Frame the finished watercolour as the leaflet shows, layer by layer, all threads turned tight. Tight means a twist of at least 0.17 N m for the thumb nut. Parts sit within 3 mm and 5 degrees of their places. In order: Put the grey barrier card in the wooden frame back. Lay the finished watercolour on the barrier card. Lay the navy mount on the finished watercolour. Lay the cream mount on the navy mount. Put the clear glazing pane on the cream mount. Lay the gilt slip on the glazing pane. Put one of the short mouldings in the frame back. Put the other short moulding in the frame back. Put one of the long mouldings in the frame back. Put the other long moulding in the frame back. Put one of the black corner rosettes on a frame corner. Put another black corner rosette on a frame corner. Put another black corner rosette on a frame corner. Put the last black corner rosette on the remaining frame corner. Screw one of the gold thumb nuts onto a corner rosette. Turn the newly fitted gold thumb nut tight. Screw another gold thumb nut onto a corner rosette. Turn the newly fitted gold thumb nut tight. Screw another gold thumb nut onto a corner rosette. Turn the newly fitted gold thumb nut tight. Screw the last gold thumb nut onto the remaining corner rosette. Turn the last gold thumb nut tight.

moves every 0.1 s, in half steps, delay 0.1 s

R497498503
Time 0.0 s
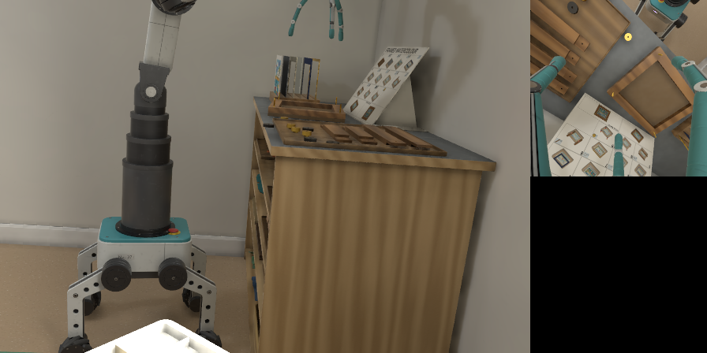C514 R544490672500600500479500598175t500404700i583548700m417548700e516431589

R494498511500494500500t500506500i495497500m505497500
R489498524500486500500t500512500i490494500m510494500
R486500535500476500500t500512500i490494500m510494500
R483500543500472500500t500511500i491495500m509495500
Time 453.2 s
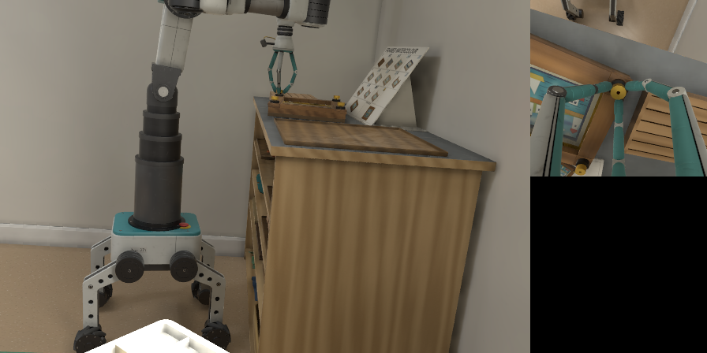C514 R520541761500600500521500598023t500482700i515509700m484509700e534472674

Rt500501500i495497500
Ri500499500m501499500
Rt500507497i493495497m506496497
R499500501t500512496i488492495m512493495
Rt500516495i483490493m516491494
Rm515491494
R499498501500526500500t500514495e499510501
R499498501500574500500m514490494
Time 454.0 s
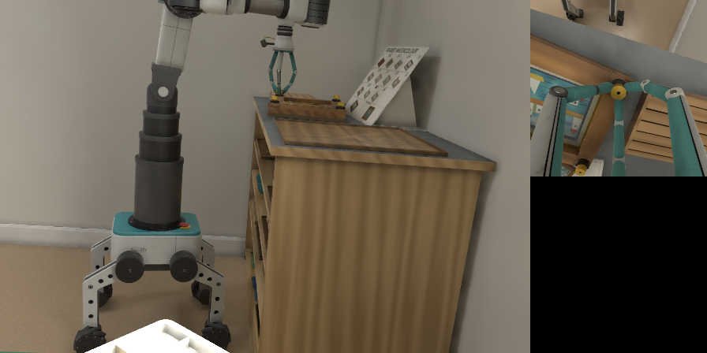C514 R520541761500600500521500598018t500484699i513508700m488508699e534472674

R499498501500618500500
R499498501500644500500
R499498501500650500500
R499498501500652500500
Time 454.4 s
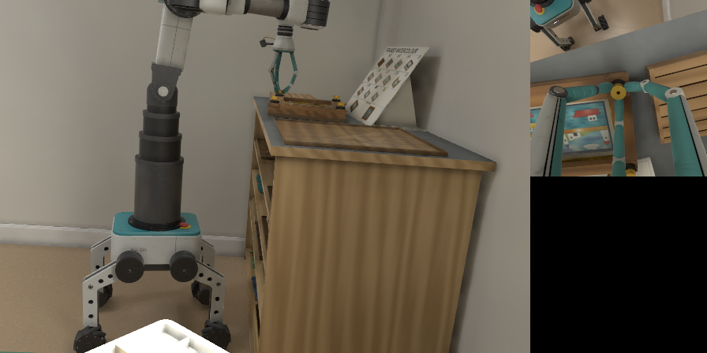C514 R520541761500600500576500565018t500484699i513508700m488508699e534473674

R500498500500654500500
R500498500500654500500
R500498500500654500500
R499498501500654500500
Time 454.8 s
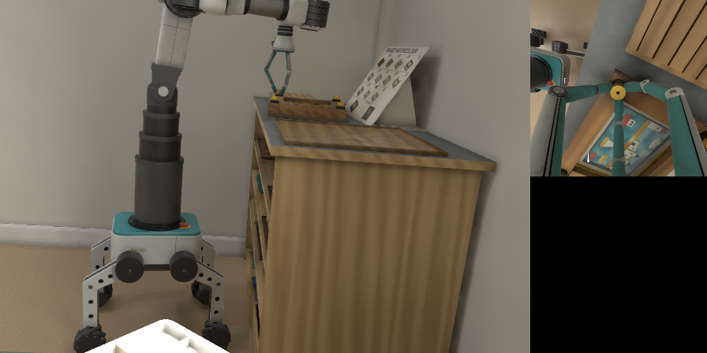C514 R520541761500600500599500483018t500483699i513508699m487508699e534474673

R499498501500654500500
R499498501499654499500e500514500
R499498501499652499500
R497498500499652499500
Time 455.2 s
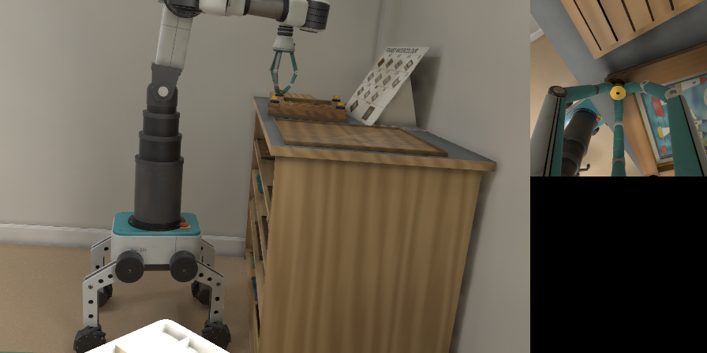C514 R520541761499600500549500413018t500484699i513508699m487508699e534475673

R497498500500652497500t500514496i486489494m514489494
R497498500501654499500
R499498501500654500500
R499498501500654500500
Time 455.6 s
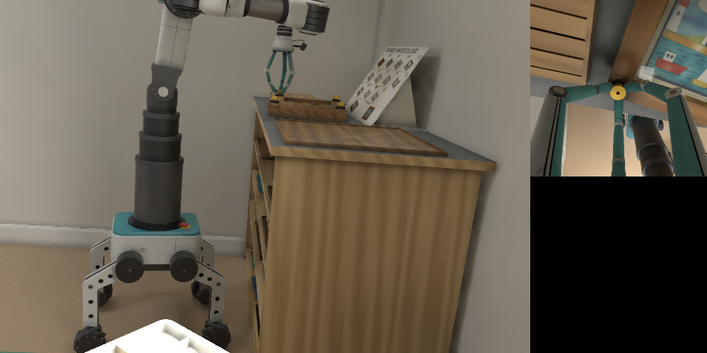C514 R519541761500600500463500407018t500484699i513508699m487508699e534477673

R499498501500654500500
R499498501499654499500
R499498501500654500500
R499498501500652500500e496518504
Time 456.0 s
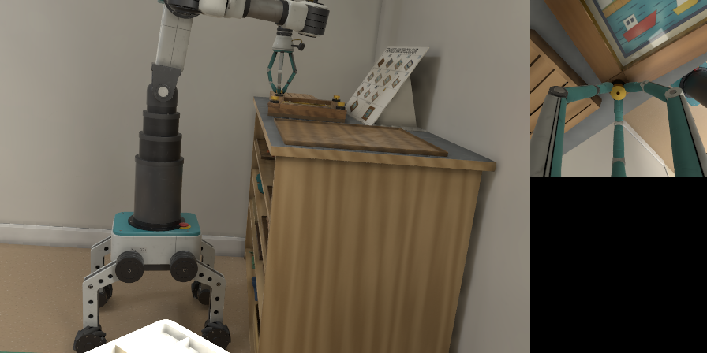C514 R519541761500600500405500470018t500484699i513508699m487508699e534478673

R499498501500652500500
R499498501500652500500
R499496501500654500500
R499498501500654500500
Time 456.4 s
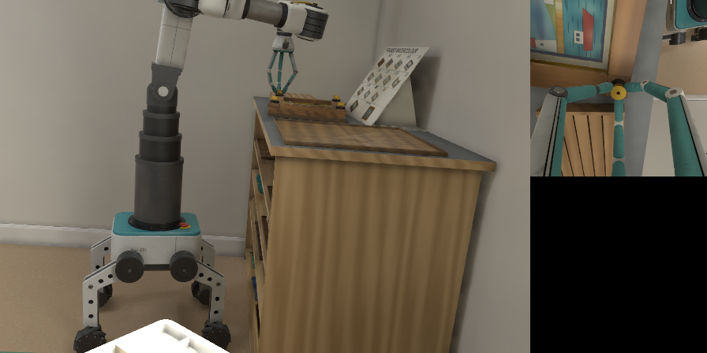C514 R519541761500600500416500555018t500484699i513508700m487508699e533481674

R499498501500628500500
R499496501500580500500
hold
hold
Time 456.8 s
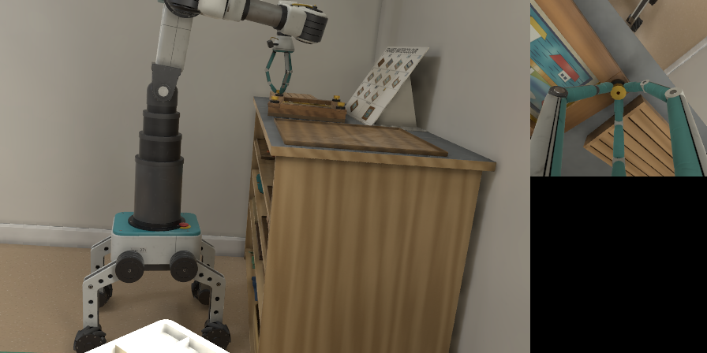C514 R520541761500600500468500595018t500484699i513508700m487508699e533483674

hold
hold
R499498501500496500500t500507498i492494497m507494497
R499496501500486500500t500501500i500500501m500500501
R497496500500446500500t500499500i501500500m499501500
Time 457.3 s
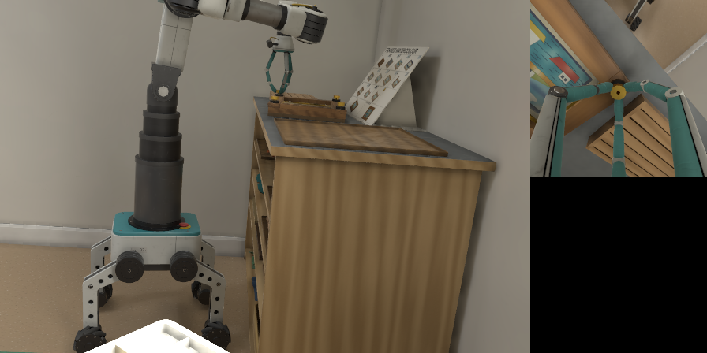C514 R520541761500600500469500595019t500483700i514508700m487508699e533483674

R497498500499400499500t500498500i501501500m499501500
R497498500499366499500i502500499m498501499
R497498500499352499500t500498499i502500499
R497498500500348500500t500496500i504502500m496502500
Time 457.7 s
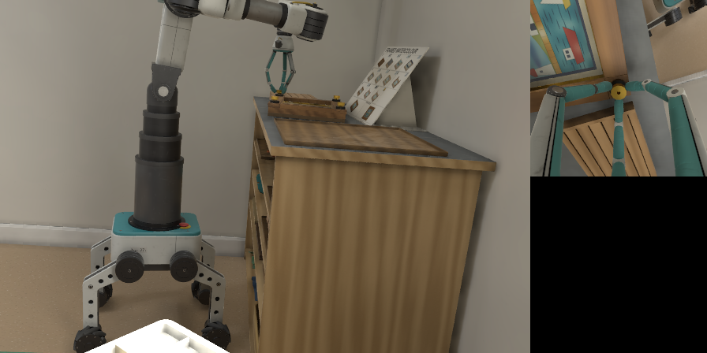C514 R520541761500600500424500564024t500481700i516509700m485509699e533481674

R496500498499348501500i503502500
R497498500499348501500
R497498500500348500500
R499498501500348500500e501496499
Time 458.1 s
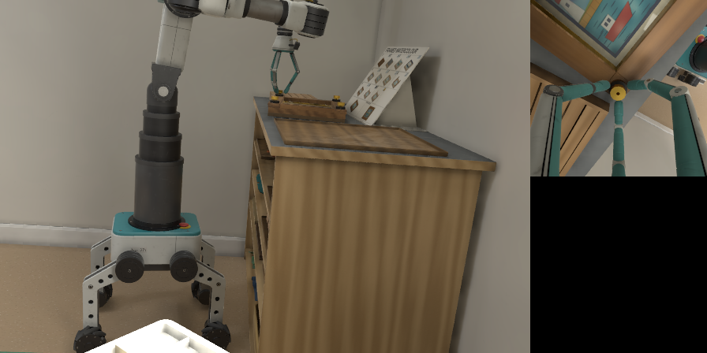C514 R519541761500600500402500482031t500477700i519511700m482511699e534479674

R499498499500348500500
R500500500500348500500m499500500
R499498501500348500500
R499498501500348500500
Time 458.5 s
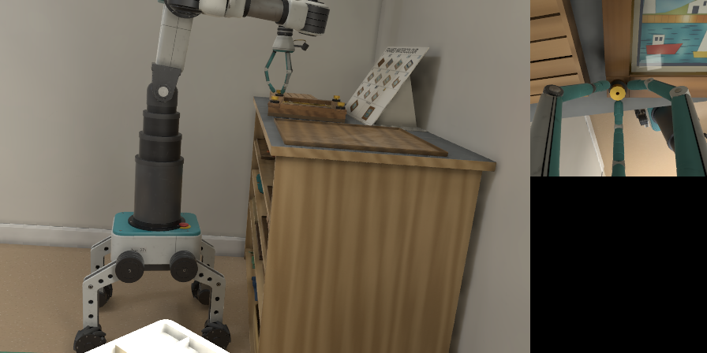C514 R520541761500600500451500413031t500477700i519511700m481511699e534477674

R499498501500348500500
R499498501500346500500
R500498503500346500500
R500498503500348500500
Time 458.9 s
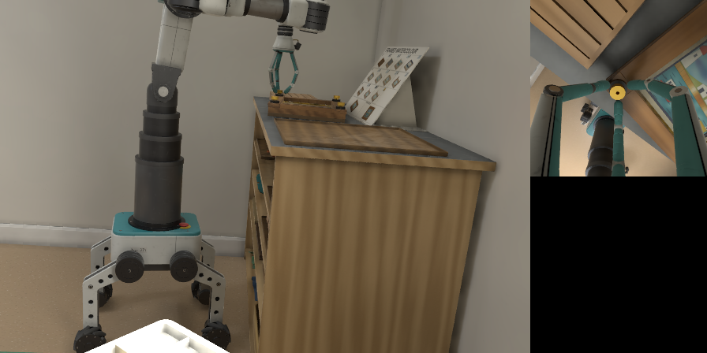C514 R520541761500600500537500407032t500477700i519511700m481511700e534475673

R500500503500348500500
R499500501500348500500
R499498501500348500500
R497498503500348500500
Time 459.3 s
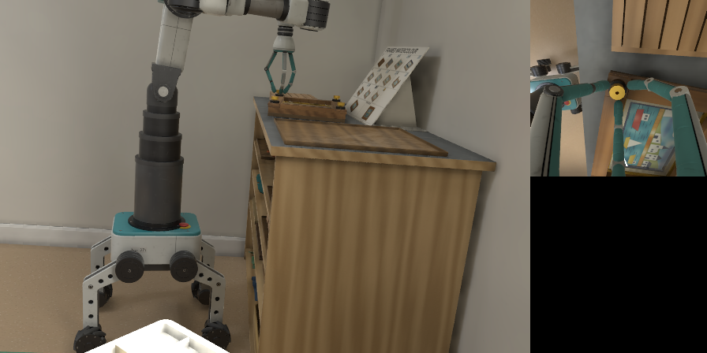C514 R520541761500600500595500470032t500477700i519511700m481511700e534474673

R497498503500348500500
R497498503500348500500
R497498503500348500500
R497498503500348500500
